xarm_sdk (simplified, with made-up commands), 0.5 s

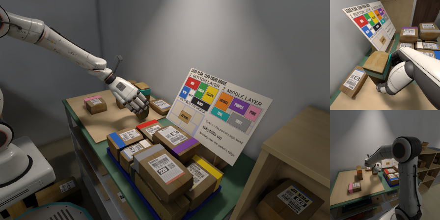R 682 -79 143, 64 0 -77, -11 -99 -9, 71, tips 21 20 177, 30 111 178, 6 112 178, -18 111 172, -39 109 155. Base. Camera 67 -735 625, 68 53 -51, 65 -76 8
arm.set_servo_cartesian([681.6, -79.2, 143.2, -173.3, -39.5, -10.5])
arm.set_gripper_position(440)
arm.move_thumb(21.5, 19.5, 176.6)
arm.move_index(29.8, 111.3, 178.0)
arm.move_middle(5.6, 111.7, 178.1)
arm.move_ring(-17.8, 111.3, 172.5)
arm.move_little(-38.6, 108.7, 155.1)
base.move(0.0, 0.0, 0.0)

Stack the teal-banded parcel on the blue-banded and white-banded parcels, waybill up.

arm.set_servo_cartesian([663.6, -92.5, 163.6, -173.0, -33.0, -4.0])
arm.set_gripper_position(348)
arm.move_thumb(22.0, 42.4, 173.5)
arm.move_index(29.6, 97.2, 176.1)
arm.move_middle(5.8, 103.8, 176.8)
arm.move_ring(-17.5, 109.4, 172.7)
arm.move_little(-38.7, 108.4, 155.1)
base.move(-0.3, -0.2, 0.0)
